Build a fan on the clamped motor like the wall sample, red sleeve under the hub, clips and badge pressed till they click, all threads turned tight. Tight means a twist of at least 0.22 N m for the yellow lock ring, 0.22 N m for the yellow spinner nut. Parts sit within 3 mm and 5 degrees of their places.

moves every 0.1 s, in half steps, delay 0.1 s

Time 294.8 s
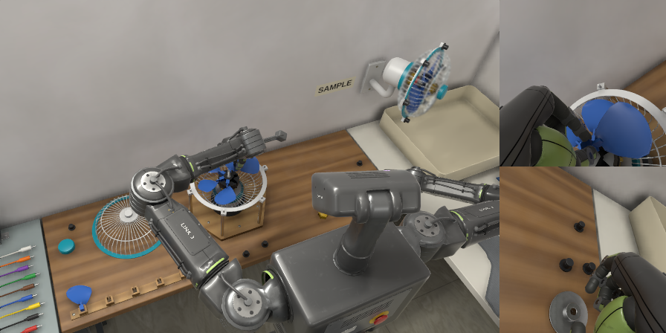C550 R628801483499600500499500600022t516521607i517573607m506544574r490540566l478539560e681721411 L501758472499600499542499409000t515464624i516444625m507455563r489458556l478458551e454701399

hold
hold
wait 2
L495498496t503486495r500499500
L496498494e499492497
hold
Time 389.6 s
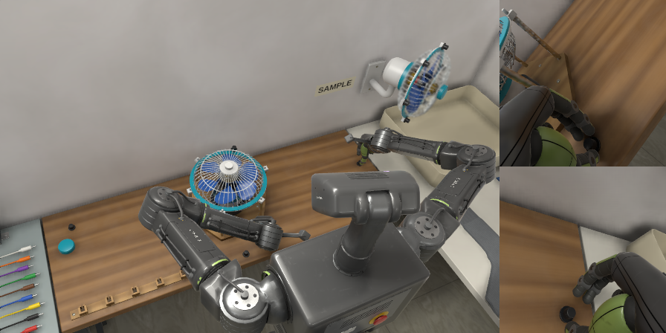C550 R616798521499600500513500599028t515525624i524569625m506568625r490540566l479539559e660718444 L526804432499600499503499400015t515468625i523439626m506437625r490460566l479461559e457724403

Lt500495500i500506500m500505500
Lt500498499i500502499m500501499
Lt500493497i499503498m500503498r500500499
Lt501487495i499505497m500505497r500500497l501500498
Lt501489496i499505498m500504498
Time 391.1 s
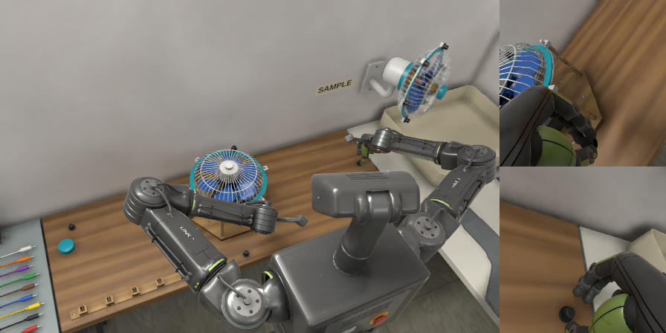C550 R616798521499600500513500599028t515525624i524569625m506568625r490540566l479539559e660718444 L521781433499600499497499400005t515464624i524444625m506441625r491460558l479460553e450705396

L441398534500518500500r499499499l500499499e457436412
L432414554500520500500
L422432568500522500500r499499499l500499499
L416452580500522500500t501490497r500498499
L415468586500522500500t501489496i498506498m499506497
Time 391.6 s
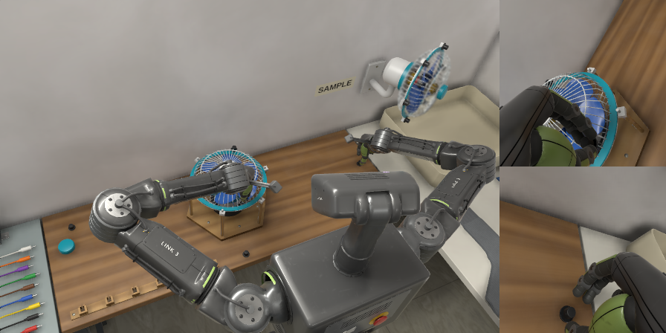C550 R616798521499600500513500599028t515525624i524569625m506568625r490540566l479539559e660718444 L505756444500600499479499402005t515463624i524445625m506441625r490458556l478459551e439692375

L417480589500522500500t501487496i498507498
L419488590502520501500
L420500592502518501500e514530543
L421512595501518503500
L430528594501514503500
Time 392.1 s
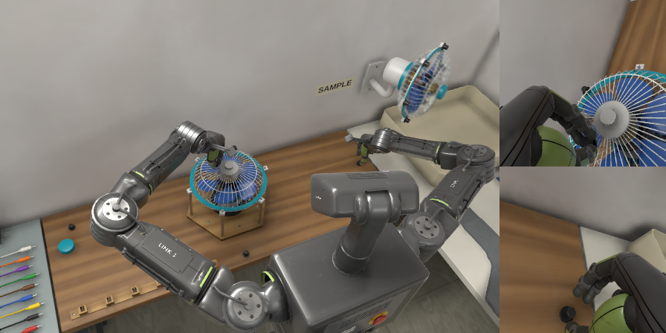C550 R616798521499600500513500599028t515525624i524569625m506568625r490540566l479539559e660718444 L483752469501600499462499408004t516463624i523445625m506441625r490457556l478458551e439698379

L439544586502512501500
L457550561502508501500
L474544535
L489524513
L496506501t501491497i499506498m500505498
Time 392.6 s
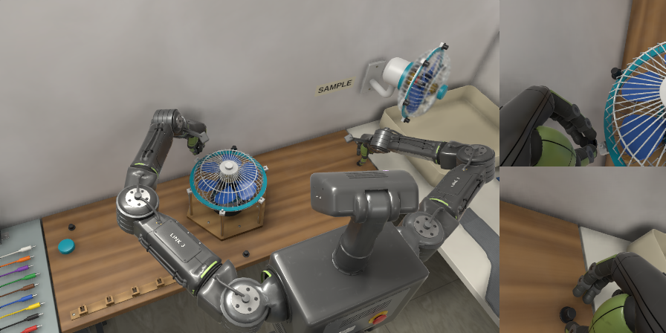C550 R616798521499600500513500599028t515525624i524569625m506568625r490540566l479539559e660718444 L469763489501600499453499412004t516463624i523445625m506441625r490457556l478458551e447711394

Lt501493498i499505498
L499498497502502501500
Lm500504498
L499498497500500500500
L499500496
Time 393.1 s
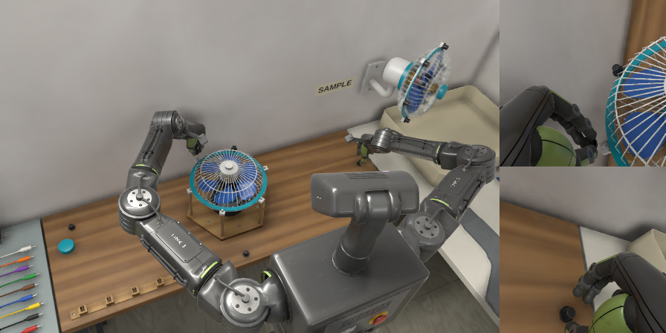C550 R616798521499600500513500599028t515525624i524569625m506568625r490540566l479539559e660718444 L469764489500600500452500412005t516463624i524445625m506441625r490457556l478458551e447712394

L505502491
L512508490
L509512493
L504516495e502500501
L501516496e502502501
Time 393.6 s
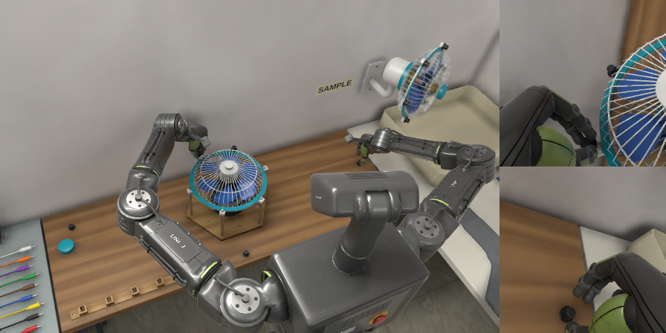C550 R616798521499600500513500599028t515525624i524569625m506568625r490540566l479539559e660718444 L471765488500600500453500412005t516463624i524445625m506441624r490457556l478458551e446712394

L501514496
L499512496
L497510497
Lt500491497m500504499
L498500495
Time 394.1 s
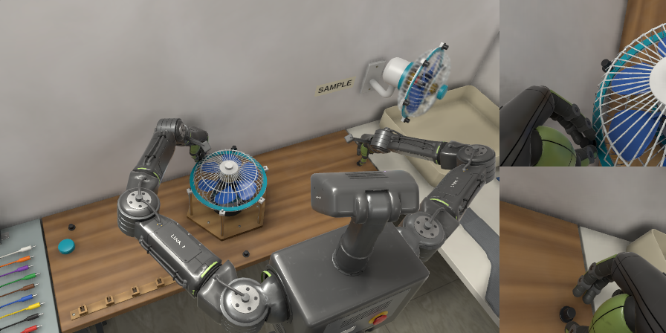C550 R616798521499600500513500599028t515525624i524569625m506568625r490540566l479539559e660718444 L471770488500600500453500412005t516463624i524445625m506442624r490457556l478458551e446714394

hold
L498498495
L498498495
hold
hold
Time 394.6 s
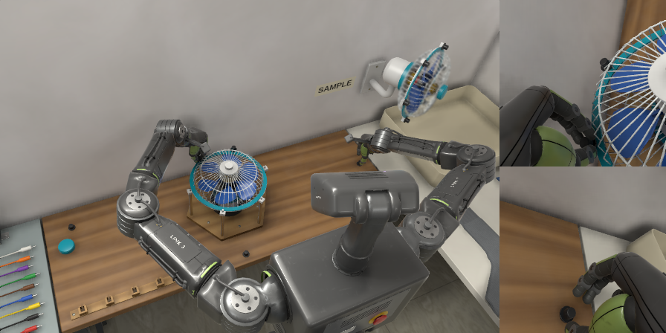C550 R616798521499600500513500599028t515525624i524569625m506568625r490540566l479539559e660718444 L471770487500600500453500412005t515463624i524445625m506441625r490457556l478458551e446714393

hold
L501504498t501489496i499506497m500506497
L502512501t501488496
L501518498t501487495i499507497
L501522498t501484494m500506498
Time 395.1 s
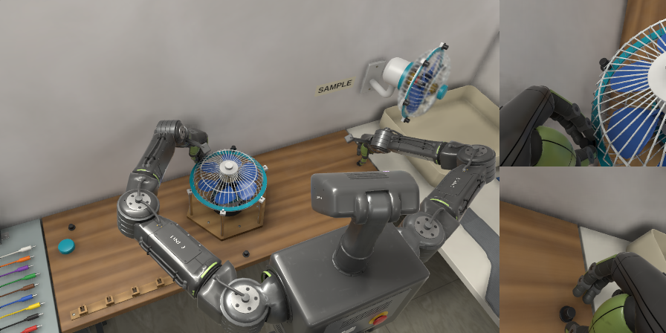C550 R616798521499600501513500599028t515525624i524569625m506568625r490540566l479539559e660718444 L471771488500600500453500412005t515464624i524446624m506442624r490457556l478458551e446714393

L499526497t502482494i498507498m500507498
L499528497t502480493
Li498507497m500507498
Li498507497
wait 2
R497510501t500505500i500497500m500496500 L498510495t501490497i499504499m500503499
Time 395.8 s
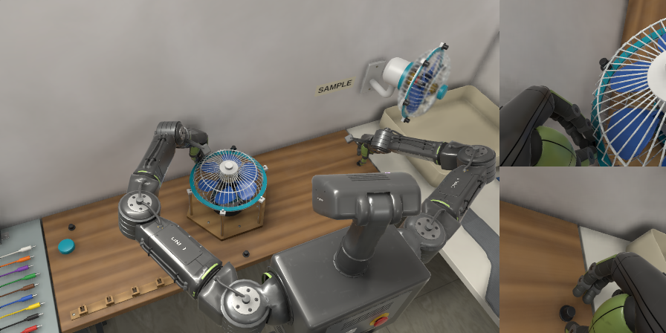C550 R616798521499600501513500599028t515525624i524569625m506568625r490540566l479539559e660718444 L471771488500600501453501412004t515464624i523447624m506443623r490457556l478458551e446715394

R497520501 L498496495t500501500i501500500m500500501
R498522499m500496500 L499492496t500503500i500498500m500498500
R501516498t500504500i500497500m500495500 L499492496t500504500i500496500m500496500
R501506496t500504500 L500492494t500509500i501487500m500489500r500501502l500501501
Ri500497500m500495500 L499488496i500485500m500488501r500504504l501503503
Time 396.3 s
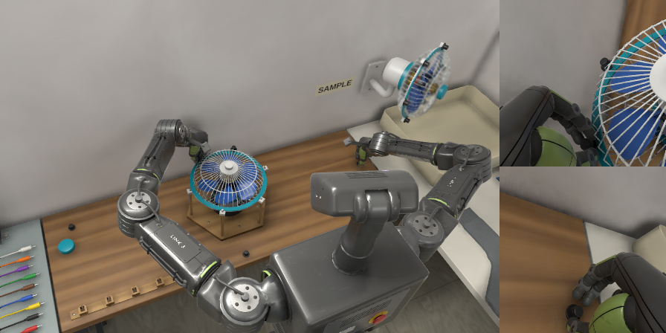C550 R616803521499600500513500599019t515530624i524565625m506564625r490540566l479539559e659720445 L471770488500600500452500412009t515467624i524445625m506441624r490457556l478458551e446714393

Rt500504500i500497500m500495500 L499470496i500490500m500494501r500501505l501502505
R499498497t500504500i500497500m500495500 L500446494t500502500m500499501r500501503e501470496
Rt500504500i500497500m500495500 L507424481m500501501r500500506l500500502e495454485
Rt500499500i500497501m500501500 L514418461l500500503
Ri500497501m500501500 L526432435r500501505
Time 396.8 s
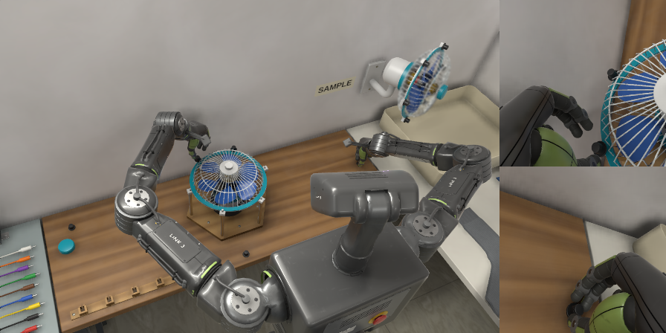C550 R616803521499600500513500599010t515534625i524561625m507557626r490540566l479539559e659720445 L471760486500600500453500412028t515475624i524432625m506432625r490459561l479461556e445708392

Ri500496500 L534456412r500500502l500500503
Ri500494500 L541484394500502500500e461474426
R497494497i500494500 L547504383e463482425
R493480495i500494500 L552518381499504497500l501500501e468494429
R482464491500498500500t500505499i499498499m500498499 L556524382499508497500e475498435
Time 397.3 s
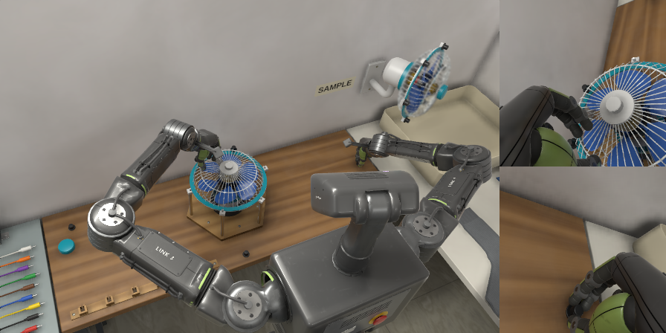C550 R616803521499600500513500599009t515532625i524555626m507558626r490540566l479539559e659720445 L481751463499600500452500412028t515475624i524432625m506432625r490460566l478461559e436700374

R456450482501494498500t501510497i499497498m499496498r500501498l500501498 L557532384498514499500
R426442469501492498500i499499498r500500497l501500497 L559540390498518499500
R407444462500490500500i499496498m500496499 L560558400498520499500
R400446459500488500500t501508498i498495498m500495498r500500497l501501498e473476522 L559572415498520499500
R396448458500486500500t501509498i498493498m500494498r500500497l501500498e464474528 L552592438498518499500
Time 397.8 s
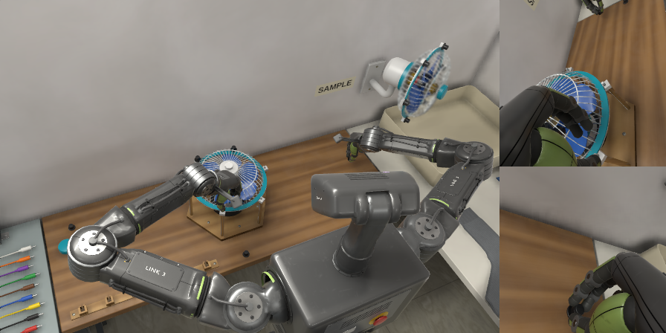C550 R602791515500600501508499600006t515535624i524555625m506557625r490540563l479539557e658717446 L497761434500600500441500419028t515475624i524432625m506432625r490460566l479461560e430703360

R399448457498484499500l500500498e460474528 L545608459500512500500
R399450457498482499500t502511497i499494498r500500497l500500498 L539618474500508500500
R399450457500480500500l500500498 L533616484500506500500
R397448456499478502500t502510497i499495498r500501497l500501498 L524594492500506500500e511562534
R397450454500478500500l500501498 L515566495e508544520
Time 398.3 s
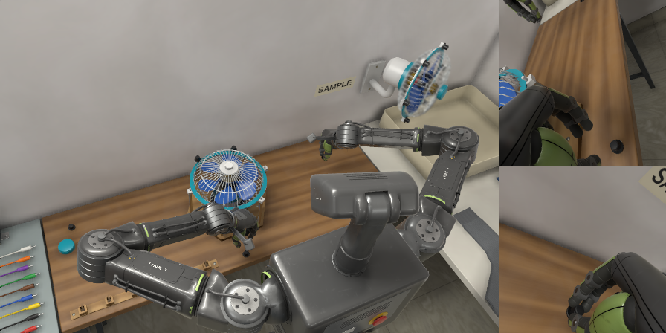C550 R574777504500600501492500600005t515535624i524554625m506557625r491540559l479540554e647710453 L509790423499600499433499426028t515475624i524432625m506432625r490460566l479461560e431718368

R397452454500478500500 L505532498e504522508
R397454454500478500500t501510497r499501499l500501499 L501512496e499506502
R397454456499478502500
R397456456499478502500e419472517
R401466456500482500500r500501499l500501499
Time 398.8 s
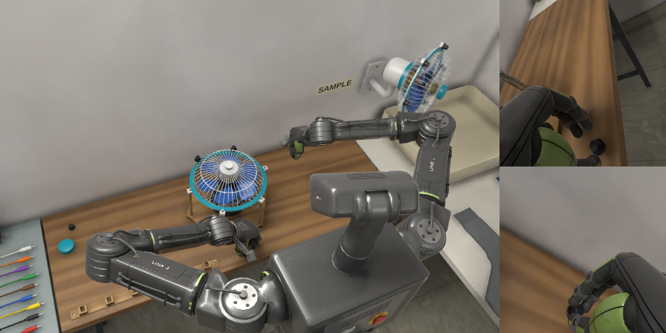C550 R547765492500600500472500596005t515535624i524554625m506557625r490541557l478541552e629703460 L511800423499600499432499427028t515475624i524432625m506432625r490460566l479461560e432723371

R411476459500484500500
R436494470499490502500
R466508483499494502500
R488510491
hold
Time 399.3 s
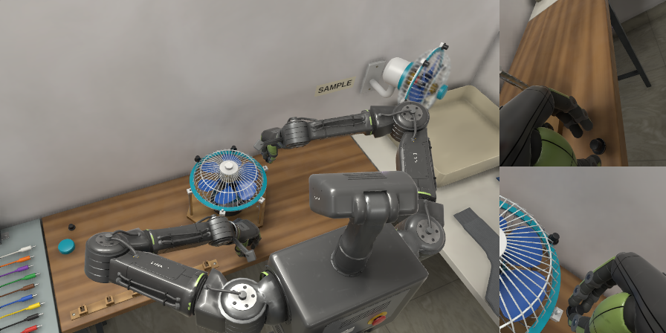C550 R527761483500600500460500592005t515535624i524554625m506557625r490542556l478542551e613700463 L511799423499600499432499427028t515475624i524432625m506432625r490460566l479461560e432723371

hold
hold
hold
hold
R504498499
hold
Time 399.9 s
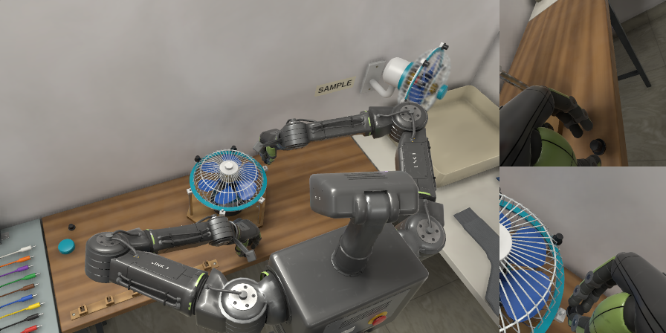C550 R526762483500600500460500592005t515535624i524554625m506557625r490542556l478542551e613701463 L511799423499600499432499427028t515475624i524432625m506432625r490460566l479461560e432723371

hold
R503498499
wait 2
R495504496
R491508497
R491512497
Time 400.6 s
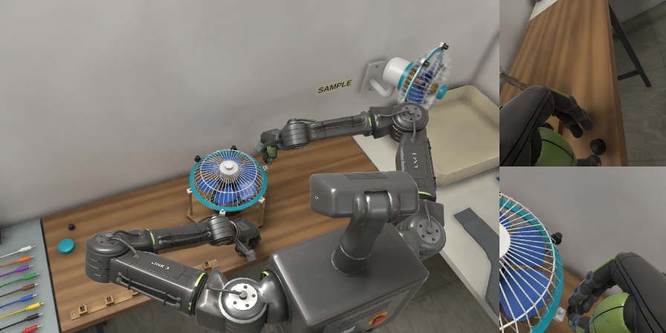C550 R527762483500600500460500592005t515535624i524554625m506557625r490542556l478542551e613701463 L511799423499600499432499427028t515475624i524432625m506432625r490460566l479461560e432723371

R494514498
R499516497e491502501
R501514498
R503512499
R503512499
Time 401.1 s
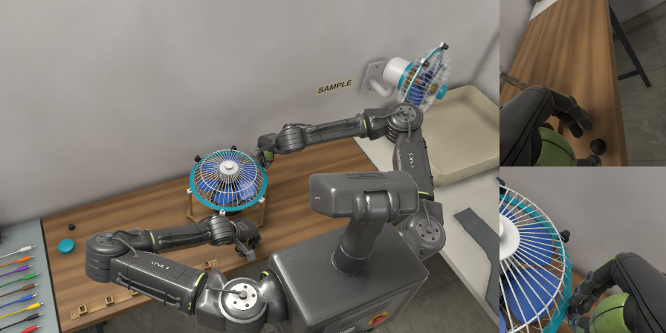C550 R525766483500600500460500592005t515535624i524554625m506557625r490542556l478542551e610702463 L511799423499600499432499427028t515475624i524432625m506432625r490460566l479461560e432723371

hold
hold
hold
R503506499t501513496i498494498m500493497r500501500
R503514499i498493498
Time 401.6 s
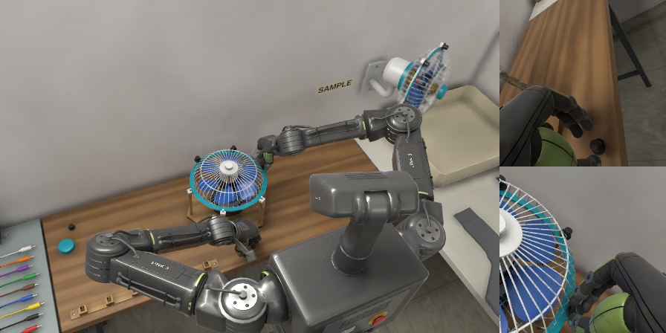C550 R525768483500600500460500592005t515535624i524554625m506556625r490542556l478542551e610703463 L511799423499600499432499427028t515475624i524432625m506432625r490460566l479461560e432723371

R503518497t501515495i498493497
R503522497t501517494i498493497m499493497
R503526497t502519493i498492497m499492497
R503528497t502520493i498491497m499492497
hold
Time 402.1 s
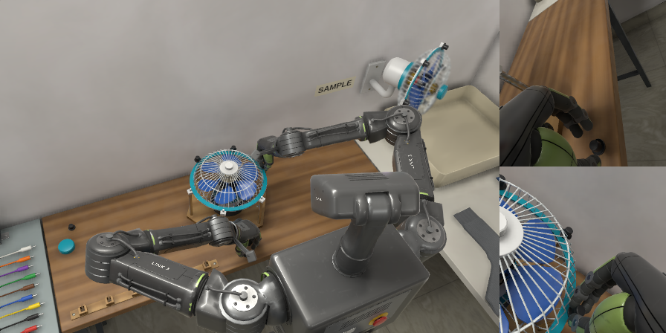C550 R524769483499600501460499592004t515535624i523553625m506555624r490543556l478542551e610704464 L511799423499600499432499427028t515475624i524432625m506432625r490460566l479461560e432723371

R505528498
hold
hold
R506510496t502516494i499495497m500495498 L501510503t500495500i500503501m500505500
R506494496t501506498i500498499m500498499 L501520503
R505492498t500498500i500501500m500500499 L501524503t500495500i500504500m500505500
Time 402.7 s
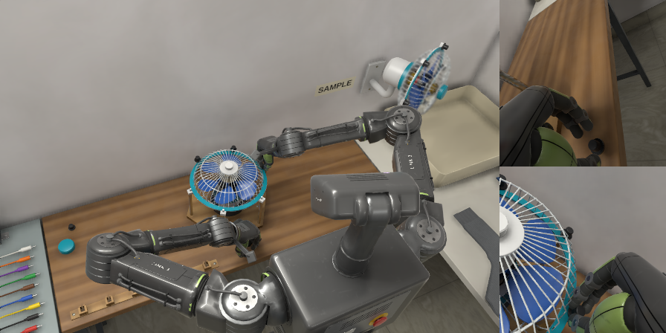C550 R524769483499600500460499592004t515535624i524552625m505555624r490543556l478542551e610704464 L511801423499600499432499427024t516473624i524433625m506434625r490460566l479461560e433724371

Rt500496500i500502500m500502499 L503518499t499495500i500506500m500505500
R503492497t500495500i499504500m500505500 L504510495i500506500m500505500
R503490497t500490500i501516500m500513501r500499502l501498502 Lt500496500i500505500m500505500
R503478499t500493500i501517499m501511502r500498506l500499503 L501498498t500495500i500506500m500505500
R510470502t500496500i500511500r500499504l501498506 Lt500495500i500506500m500505500
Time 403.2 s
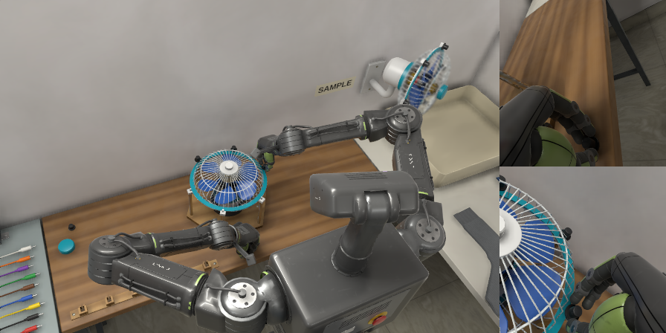C550 R525768483500600500460500592022t515526624i524562625m505564624r490542557l478541552e611704463 L511805423499600499432499427011t515467625i524440626m506441626r490460566l479461560e433727372

R537476505i499502500r500499503l500499503e534484493 Lt500500499i500506500m500501500
R569492510500502500500t500501500r500500502l501498503e565492490 Lt500497499i499502499m500503499
R600508517500504500500l500499503e591508484 Lt501491497i499503498m500505497r500500499l500500499
R620520520500504500500r500500502e609520476 Lt501486496i498504498m500506497r500500497l500500497
R627528520500504500500r500500502e612526466
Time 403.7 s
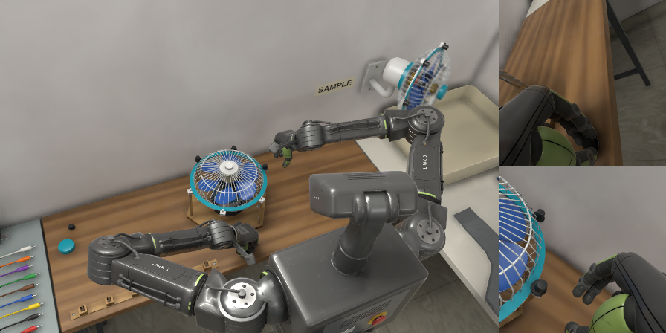C550 R541766486500600500462500592028t515525624i524568625m506568625r490541563l479539558e624702461 L511804423499600499432499427006t515465624i524444626m506444626r490460566l479461559e433727371

R627530520500506500500r500500502l500500501e609528457 L500494500t501489497i499506498r500500497
R622532521500508500500r500500502e599530451 L498474499500498500500t501490497r500500497l501499498
R622530521501510498500e593528444 L496444499500496500500l501499498
R622532521501512498500r500499501 L485412499500486500500r500500497l501499498
R622534521500514500500 L472388501500476500500r500500497l500500498
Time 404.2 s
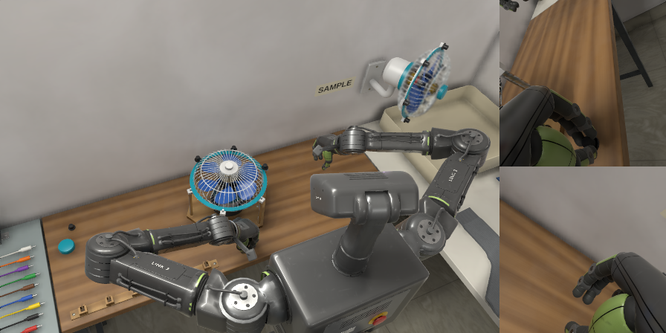C550 R575774493500600500468499595028t515525624i524568625m506568625r490541565l478539559e653709449 L510797423499600499434499425005t515464624i525444626m506444625r490460561l479460555e432724370

R622538521500518500500 L462380505500466500500e485434454
R620538522501518498500 L454386511500460500500t501488496i498507497r500499497l500500498e490438456
R618540521501514498500 L441402523500452500500t501487495m499506497l500499498e497448463
R620544522500512500500 L431420539500446500500t502486495i498508497
R616546521500508500500 L425440549500444500500r499499499l500499499
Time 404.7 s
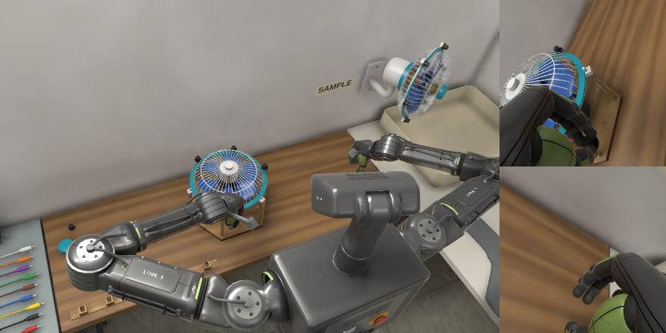C550 R604784498500600500481500598028t515525624i524568625m506568625r490540566l478539559e671717432 L500770426500600500461500408004t515463624i524444625m506444625r490459557l479460552e429708359

R608548518501506498500 L419452558500442500500l500499499
R579546512 L417466565500442500500t501488497i498507498r499499499
R547542506500502500500 L416478572500442500500t501487495i498508497r500499499e512484532
R520524503 L417496576499446502500t501487496e514488543
L426512575499454502500e515498548
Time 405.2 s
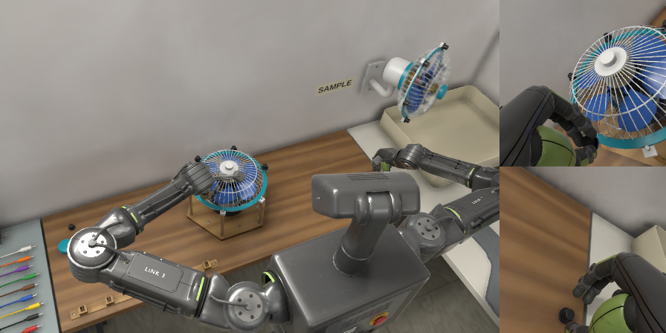C550 R629798503499600500486500599028t515525624i524568625m506568625r490540566l478539559e676720423 L476758445501600499518499402004t515463624i524444626m506444625r490458556l478458551e430703361

R499498497 L442524560501466503500r500499500e512510543
L464528536502478501500e510512531
L484518515502490501500
Lt501491497i498506498m501504499
hold
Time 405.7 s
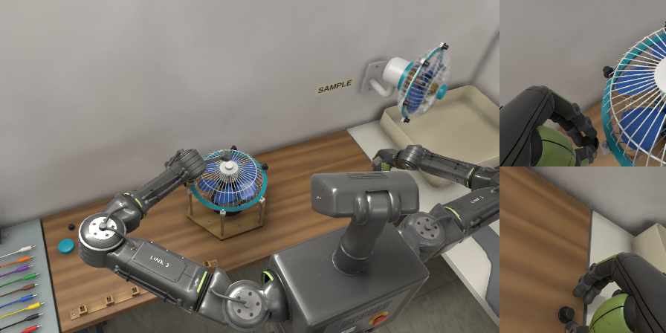C550 R629798503500600500486500599028t515525624i524568625m506568625r490540566l478539559e676720423 L465763456500600499540499408004t515463624i525444625m506444625r490457556l478458551e433704369

hold
L499500497
hold
hold
R497496497
hold
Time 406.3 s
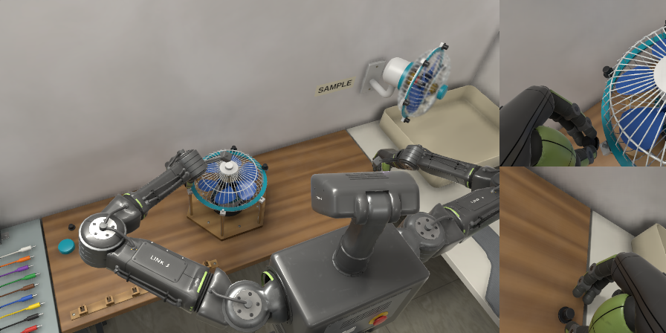C550 R629798503500600500486500599028t515525624i524568625m506568625r490540566l478539559e676720423 L465764456500600499540499408005t515463624i524444626m507444626r490457556l478458551e433704370

hold
hold
L503504499
L506508500
L507514498
L505516498
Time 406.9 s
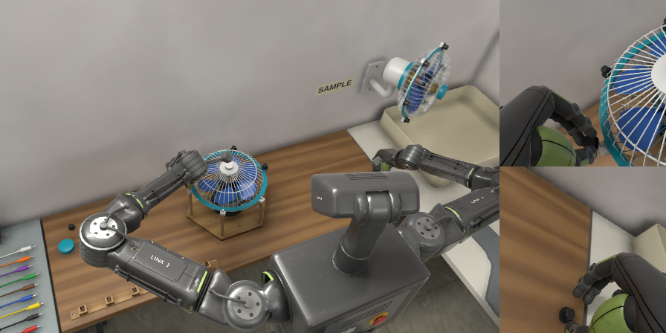C550 R629798503500600500486500599028t515525624i524568625m506568625r490540566l478539559e676720423 L466765457500600499540499408005t515463624i524444626m507444626r490457556l478458551e433705370

L501516498
L499514497
L499512497t502491497
L499512497
hold
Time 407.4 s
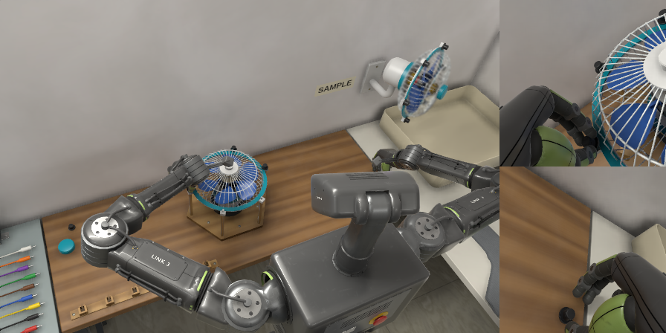C550 R629798503500600500486500599028t515525624i524568625m506568625r490540566l478539559e676720423 L467769457500600499540499408005t515463624i524444626m507444626r490457556l478458551e433707371

hold
hold
L499506497t501487496i498508497m499505498
L499514497i498509497
L499520496t501485495m499505498
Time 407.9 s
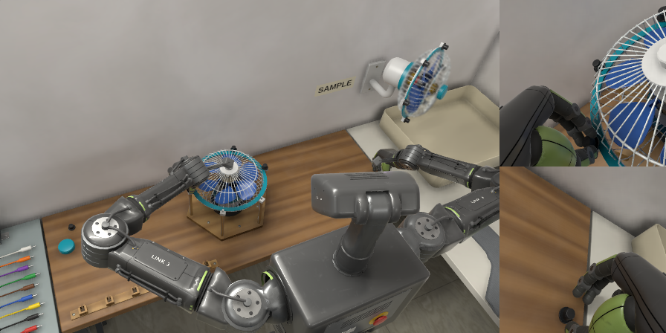C550 R629798503500600500486500599028t515525624i524568625m506568625r490540566l478539559e676720423 L467770457500600500540500408004t516464624i524444626m506445625r490457556l478458551e433707371

L499524496t502482494i498509497m500505498
L499528496t502481493i498509496m500506498
L498530495t502479492m500508496
L498530495m500507497
hold
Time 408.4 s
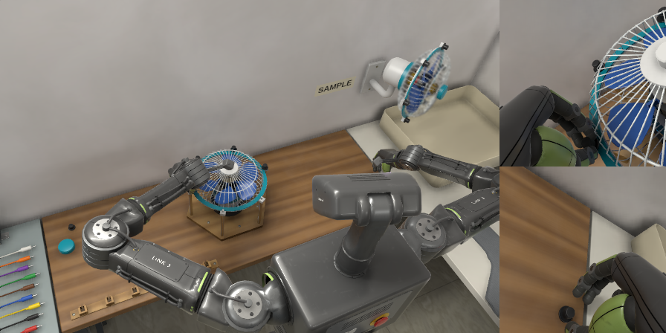C550 R629798503499600500486500599028t515525624i524568625m506568625r490540566l478539559e676720423 L467771457499600501540501408004t516464624i524445625m506446624r490457556l478458551e433708372

hold
L499536496
L499540496
L499540496
hold
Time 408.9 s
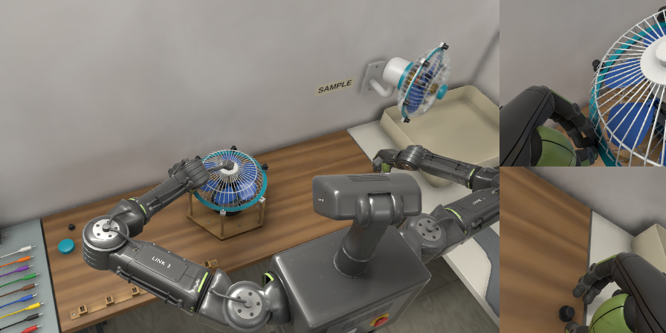C550 R629798503499600500486499599028t515525624i524568625m506568625r490540566l478539559e676720423 L467771457499600502540502408004t516465624i524445625m506447623r490457556l478458551e433709372

hold
R497510503t500505500i500496500m500495500 L499516496t501489497i499504499m500503499
R495522502 L499498496t500499500i500500501m500501500e502488501
R497524501t500505500i500496500 L499494497t500503500i500498500m500499500
R498518499t500504500i500496500m500495500 L499494497t500505500i500496500m500496500
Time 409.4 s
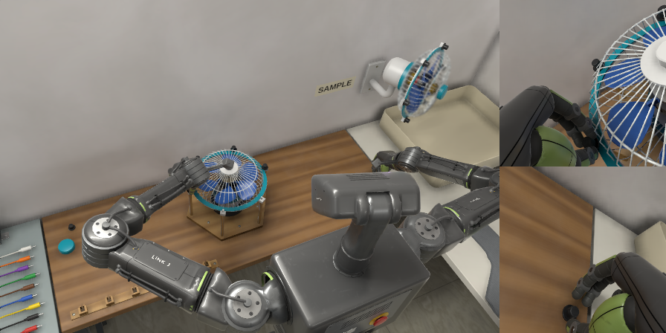C550 R629800503500600500486500599022t515528624i524565625m506565625r490540566l478539559e676721424 L467771457500600500540500408005t516465625i525444625m506446623r490457556l478458551e433708372

R499508496t500504500i500496500m500495500 L499494496t500510499i500488499m500489500r500501502l500501501
Rt500504500i500496500m500495500 L500490494t499509500i500487500m500486501r500500504l500500503
Rt500504500i500496500m500495500 L499478496t499506500i499491500m500490501r500501504l500501504
Rt500504500i500496500m500495500 L492468497t499501500i499497500m500496501r500502506l501503504
Rt500500499i500496500m500499500 L472472494r500502505l501502505
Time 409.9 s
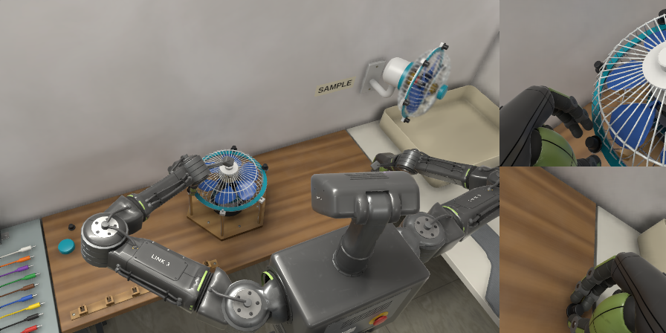C550 R629803503500600500486500599010t515534625i524559625m506558626r490540566l478539559e675721425 L467768457500600499540499408029t515475624i524431625m506432624r490458560l478459554e433706371

Rt500500499i500496500m500501499 L447484489500498500500m500500501r500501504
Ri500495500 L417502483
Ri500495500 L393514478500498500500r500500502l500500502e480516444
Rt500505499i499499499m500497499 L385524477500494500500e484512445
R499496497t501509498i499498499m500495499r500500498l501501498 L384528479500492500500
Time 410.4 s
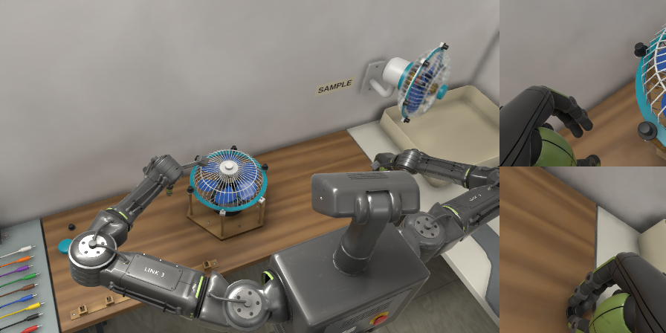C550 R628803503500600500486500599009t515533624i524554626m506558625r490540566l478539559e675720425 L447767453500600499542499409028t515475624i524432625m506432625r490459565l479461559e430708361

R494482494500502500500t501507498i499500498m500496499r500500497 L386532480500488500500
R479464488502504501500t501507498i499498499l501501497 L385534482502484501500
R448452475502512501500t501508498i499496498m499496498r500500497 L385536484502480501500
R419448460500518500500m499495498r500500497l500500498 L387538482500478500500e498514499
R401446451500522500500t501509498l500500498 L389540483500480500500e500510506
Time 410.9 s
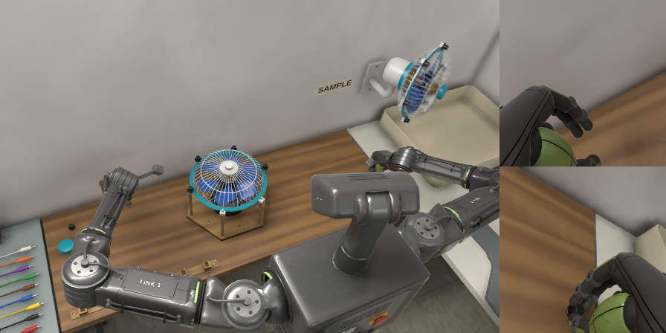C550 R621796499499600501492499600006t515535624i523555625m506557625r490540562l479540556e676720424 L416777448501600499554499416028t515475624i524432625m506432625r490459566l478461560e427713352

R396450447500522500500t501510497i499495499m500494498r500500497l500500498 L390542486501484503500
R395452445500522500500t501512496i499495498m500494497l500501498 L389544483501490503500
R395452445498524499500i499494498r500501497l500501498 L392544482
R395452445498524499500m500493497l500501498e417474589 L395548483500498500500
R394452447498524499500l500501498e394466591 L406552485
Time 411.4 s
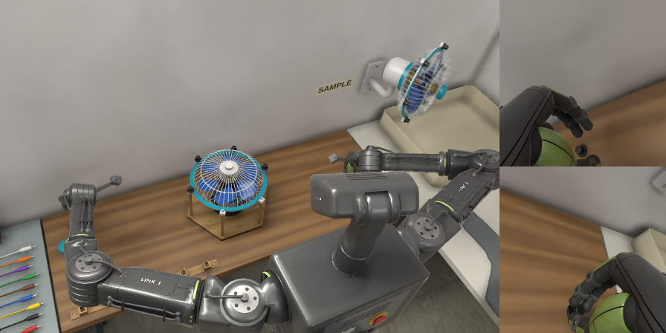C550 R593783485500600501513499599005t515536624i524555625m506557625r491540558l479541553e665717439 L387789444500600499562499422028t515475624i524432625m506432625r490459566l478461560e428718355

R391452448500526500500r499501499e374462588 L434550489501498503500
R392454446500526500500e366460577 L464544493
R395454445500524500500e357464561 L486524497
R396456445498524499500r500501499e350460543
R395456445497526501500e346430521
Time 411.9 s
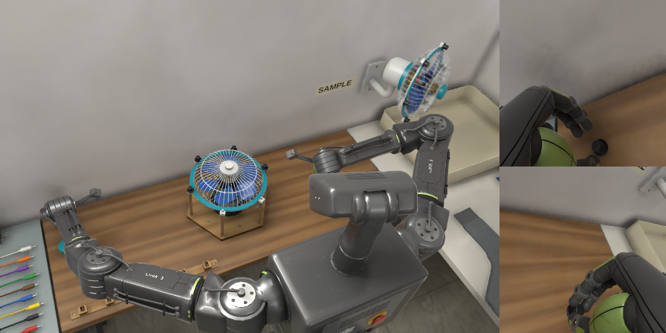C550 R564770470500600501535499594005t515536624i524555625m506557625r490541557l478542551e632708460 L374800442500600499563499422028t515475624i524432625m506432625r490459566l478461560e430727364

R392458446499526502500e339404493
R392460446500526500500e341402468
R392462446500528500500e355434460
R400472449499526502500e375476463
R411488453497522501500e394506470
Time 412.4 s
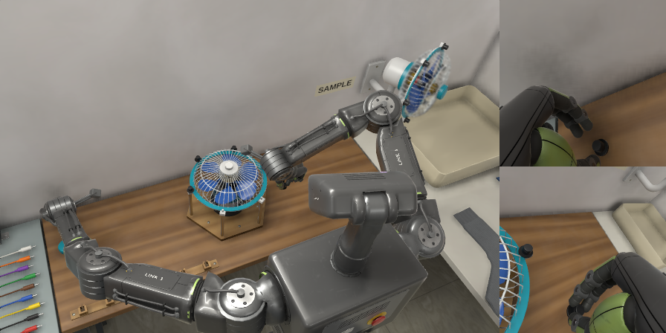C550 R537761457501600501556499583005t515536624i524555625m506557625r490542556l478542551e591687457 L373800442500600499563500422028t515475624i524432625m506432625r490459566l478461560e430727364

R439506467497516501500e423516478
R466518481499510502500
R490516492
Rt500507498i499497499m500494497r500501499
hold
